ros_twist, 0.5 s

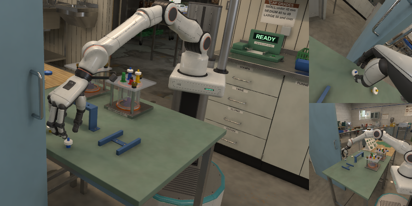R 818 -366 70, 0 0 -100, 91 -42 0, 36, tips 21 38 177, 34 95 178, 9 95 178, -14 57 94, -30 56 84. Base. Camera 1745 91 611, -92 -16 -37, -21 97 11

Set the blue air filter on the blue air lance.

twist: {linear: {x: -0.001, y: -0.002, z: -0.012}, angular: {x: 0.00, y: 0.00, z: 0.00}}
gripper: {position: 0.040}
thumb: {thumb_x: 0.000, thumb_y: 0.000, thumb_z: 0.000}
index: {index_x: 0.000, index_y: 0.000, index_z: 0.000}
middle: {middle_x: 0.000, middle_y: 0.000, middle_z: 0.000}
ring: {ring_x: 0.000, ring_y: 0.000, ring_z: 0.000}
little: {little_x: 0.000, little_y: 0.000, little_z: 0.000}
cmd_vel: {linear: {x: 0.000, y: 0.000}, angular: {z: 0.000}}
